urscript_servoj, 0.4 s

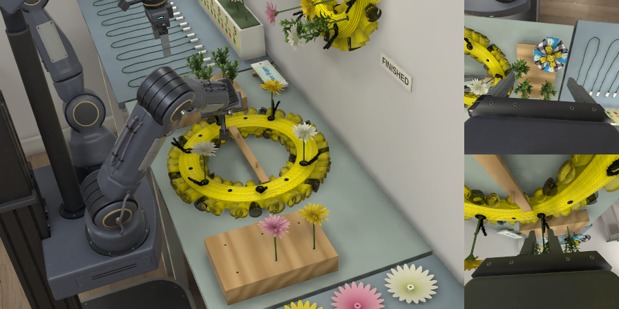R joints -5 29 24 112 23 25 -77, 414 76 110, 12 73 -68, -99 17 0, 25. L joints 2 -8 5 99 -19 90 2, 325 302 235, 0 0 -100, 0 100 0, 110. Torso joints 455. Base. Camera 59 -1425 1136, 19 77 -61, 94 -31 -10
servoj([-0.0878, 0.4983, 0.4232, 1.9519, 0.4041, 0.4408, -1.3353]) # right
rq_move(196) # right
servoj([0.0417, -0.1416, 0.0791, 1.7343, -0.3384, 1.5631, 0.0420]) # left
rq_move(0) # left
set_torso([0.455])
set_base([0.000, 0.000, 0.0000])

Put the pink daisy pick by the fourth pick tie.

servoj([0.1056, 0.3347, 0.4527, 1.9576, 0.4340, 0.6586, -1.4371]) # right
